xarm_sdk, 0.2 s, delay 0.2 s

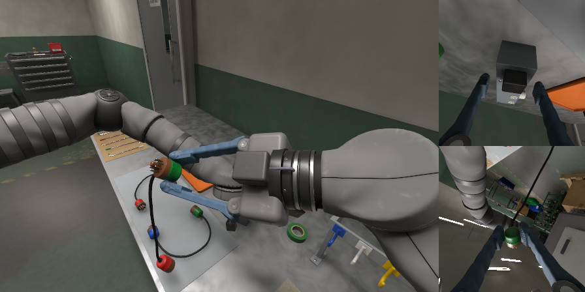R 378 -14 393, -24 92 -31, -72 -38 -57, 29. L 667 27 68, 57 15 -81, -26 96 0, 88. Camera 242 -210 589, 65 54 -53, 65 -76 2
right.set_servo_cartesian([378.0, -14.2, 393.0, -118.2, 49.5, -7.3])
right.set_gripper_position(200)
left.set_servo_cartesian([666.5, 27.2, 67.6, -180.0, 36.1, -164.8])
left.set_gripper_position(600)

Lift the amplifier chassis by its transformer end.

right.set_servo_cartesian([378.0, -14.3, 393.2, -118.1, 49.5, -7.2])
right.set_gripper_position(0)
left.set_servo_cartesian([670.1, 27.8, 36.0, -180.0, 44.8, -165.0])
